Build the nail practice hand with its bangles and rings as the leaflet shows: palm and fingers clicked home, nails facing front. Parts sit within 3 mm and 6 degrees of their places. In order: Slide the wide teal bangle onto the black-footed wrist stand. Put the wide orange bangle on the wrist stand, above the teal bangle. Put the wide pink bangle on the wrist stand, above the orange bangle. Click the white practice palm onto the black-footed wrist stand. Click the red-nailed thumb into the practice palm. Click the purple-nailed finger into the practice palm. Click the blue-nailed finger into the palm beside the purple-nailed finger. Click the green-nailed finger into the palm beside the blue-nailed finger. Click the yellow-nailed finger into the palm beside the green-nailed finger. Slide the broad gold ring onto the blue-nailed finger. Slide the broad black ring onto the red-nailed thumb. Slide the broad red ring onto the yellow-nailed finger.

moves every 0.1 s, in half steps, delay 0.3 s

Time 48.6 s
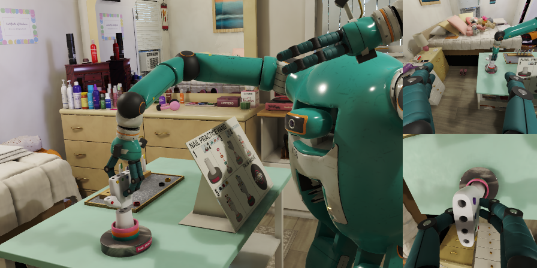C513 R439602514481598505588520457025t500481644i512523647m488523647e485522575 L538515431410537524531514594126t500575645i512426647m488426647e633544383

hold
R500510500
R500520500
R500524500
R500520500
R502522501
R502524501
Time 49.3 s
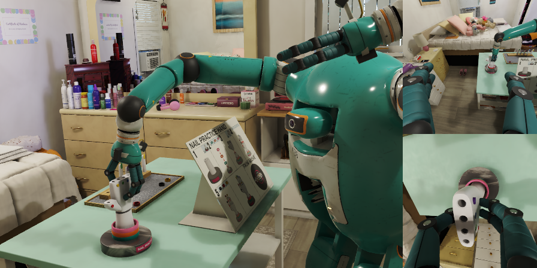C513 R439605514481598505588519457025t500481644i512523647m488523647e485524574 L538515431410537524531514594126t500575645i512426647m488426647e633544383

R499526502
R499524502t500527487i500477492m500477491
R501514503
R501504503
R501498503
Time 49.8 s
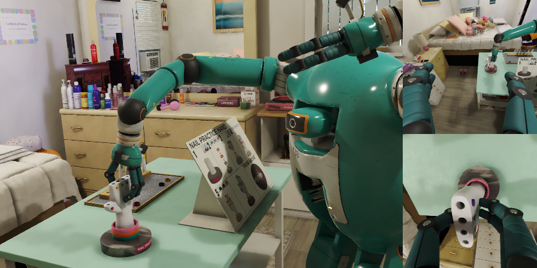C513 R439606513480598505588520457025t500480644i512522646m488522646e485525574 L538515431410537524531514594126t500575645i512426647m488426647e633544383

R501494503
R502494501
hold
hold
hold
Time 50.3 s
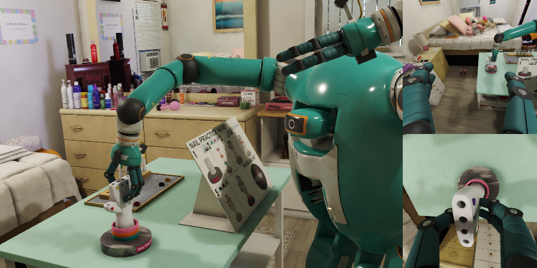C513 R439605513481598505588519457025t500480644i512522646m488522647e484525574 L538515431410537524531514594126t500575645i512426647m488426647e633544383

R502496501t500521491i500482494m500482494
R502498501t500507497i500494498m500494498
Rt500499500i500501500m500501500
R502494501t500498500i500502500m500502500
R502478501t500497500i500503500m500503500
R502460501t500497500i500504500m500504500
R501434503t500494501i500504500m500504500
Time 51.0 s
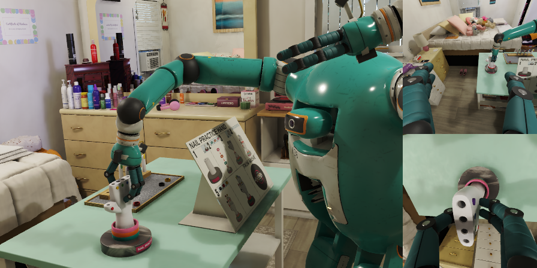C513 R439605513481598505588519457029t500478645i512524647m488524647e485524574 L538515431410537524530514594126t500575645i512426647m488426647e633544383

R500416509t500494501e508454511
R497426538501504503500e512454535
R491454573501508503500
R486486596500510504500
R485508604499510506500t500499500
